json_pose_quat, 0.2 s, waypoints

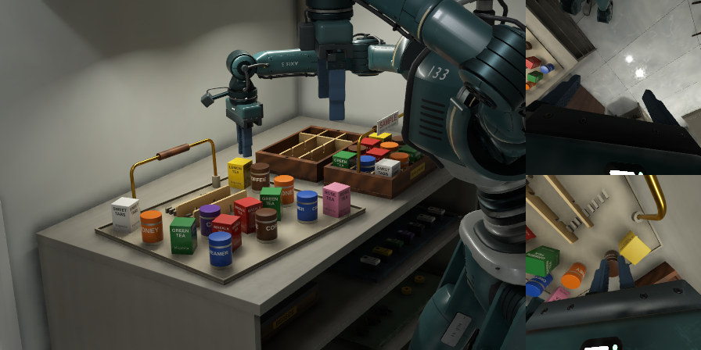R 434 -493 112, 0 0 -100, 34 -94 0, 17. L 334 269 437, 0 0 -100, 0 100 0, 110. Base. Camera 505 1489 776, -5 -94 -35, -100 7 -3
{"right": {"position": [0.434, -0.493, 0.112], "rotation": [0.000, 0.985, 0.171, -0.002], "gripper": 0.017}, "left": {"position": [0.334, 0.269, 0.437], "rotation": [0.000, 0.000, 1.000, 0.000], "gripper": 0.110}, "base": [0.000, 0.000, 0.000]}

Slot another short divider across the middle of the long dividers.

{"right": {"position": [0.472, -0.453, 0.111], "rotation": [0.000, 0.969, 0.248, -0.001]}}
